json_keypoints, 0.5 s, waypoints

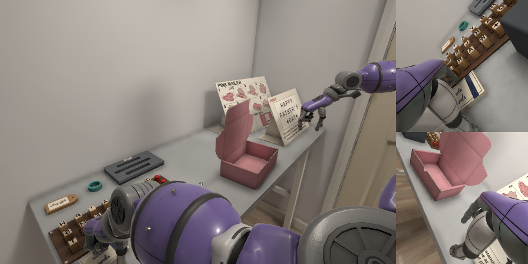R 380 -289 131, 0 0 -100, 82 57 0, 32, tips 15 15 124, 15 79 126, 6 43 74, -10 40 66. L 528 519 17, 0 21 -98, -100 -6 -1, 60, tips 15 3 124, 14 -101 124, 6 -44 75, -10 -40 66. Base. Camera 177 614 449, 62 -68 -39, -73 -68 1
{"right": {"points": [379.7, -288.6, 251.0, 359.1, -303.9, 131.0, 401.4, -274.3, 131.0], "thumb": [14.8, 14.7, 124.4], "index": [14.8, 79.1, 125.8], "middle": [6.0, 43.4, 74.4], "ring": [-9.9, 39.8, 66.3]}, "left": {"points": [528.2, 493.4, 134.3, 488.3, 516.8, 16.6, 568.1, 521.3, 17.5], "thumb": [15.1, 2.8, 124.4], "index": [14.4, -100.5, 124.2], "middle": [6.0, -43.6, 74.6], "ring": [-10.0, -40.4, 65.7]}, "base": [0.0, 0.0, 0.000]}

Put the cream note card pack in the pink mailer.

{"right": {"points": [380.0, -288.3, 251.0, 359.3, -303.7, 131.0, 401.7, -273.9, 131.1], "thumb": [14.9, 14.5, 124.4], "index": [14.8, 79.2, 125.8], "middle": [6.0, 43.4, 74.3], "ring": [-9.9, 39.8, 66.2]}, "left": {"points": [523.8, 493.4, 134.4, 487.2, 517.0, 17.1, 557.8, 521.0, 17.2], "thumb": [15.2, -3.8, 124.4], "index": [15.3, -94.5, 125.6], "ring": [-10.0, -40.4, 65.8]}}
